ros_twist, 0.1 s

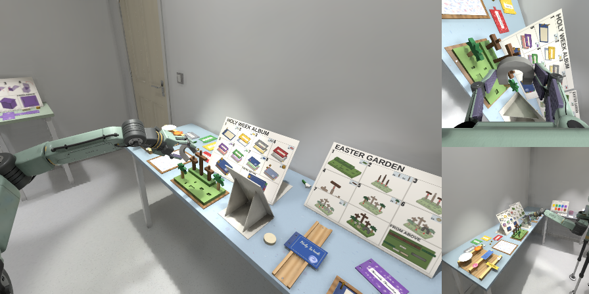R 832 248 1021, 81 8 -57, 56 -38 74, 71. Base. Camera 414 -411 1439, 61 64 -46, 73 -68 2

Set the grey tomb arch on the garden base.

twist: {linear: {x: 0.009, y: -0.063, z: -0.105}, angular: {x: 0.57, y: -0.09, z: -0.42}}
gripper: {position: 0.062}
cmd_vel: {linear: {x: 0.000, y: 0.000}, angular: {z: 0.00}}
